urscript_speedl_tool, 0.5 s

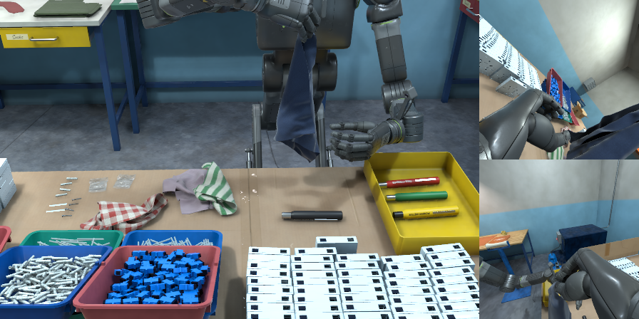R 148 346 1109, 45 69 56, 86 -17 -48, 0, tips 13 41 124, 21 48 125, 4 50 126, -13 47 121, -28 49 110. L 225 596 1065, -99 -9 12, 12 0 99, 32, tips 15 -23 125, 21 -70 126, 4 -71 125, -13 -71 122, -27 -73 109. Base. Camera 808, -1 53 85, 100 1 0

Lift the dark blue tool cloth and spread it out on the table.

speedl(in_tool([0.000, 0.000, 0.000, 0.00, 0.00, 0.00]), a=5) # right
rq_move(255) # right
set_thumb([0.000, 0.000, 0.000]) # right
set_index([0.000, 0.000, 0.000]) # right
set_middle([0.000, 0.000, 0.000]) # right
set_ring([0.000, 0.000, 0.000]) # right
set_little([0.000, 0.000, 0.000]) # right
speedl(in_tool([-0.003, 0.004, 0.029, 0.00, 0.00, 0.00]), a=5) # left
rq_move(169) # left
set_thumb([0.000, 0.000, 0.000]) # left
set_index([0.000, 0.000, 0.000]) # left
set_middle([0.000, 0.000, 0.000]) # left
set_ring([0.000, 0.000, 0.000]) # left
set_little([0.000, 0.000, 0.000]) # left
set_base([0.000, 0.000, 0.000])
